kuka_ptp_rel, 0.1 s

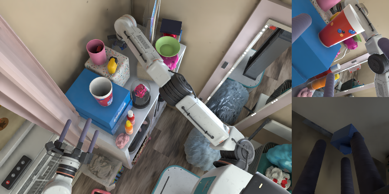R joints 113 7 -47 35 62 -78 96, 840 -534 81, 31 -17 -94, -91 24 -34, 44. L joints 117 49 74 100 9 -31 0, 658 -8 295, 26 -96 -11, -37 -20 91, 116. Torso joints 824. Camera 375 87 1094, 16 -36 -92, -88 -48 4

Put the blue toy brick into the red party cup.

R: PTP_REL {A1 0.80, A2 -0.30, A3 -0.64, A4 -0.81, A5 -1.18, A6 -1.66, A7 1.50}
R: GRIP(4.6)
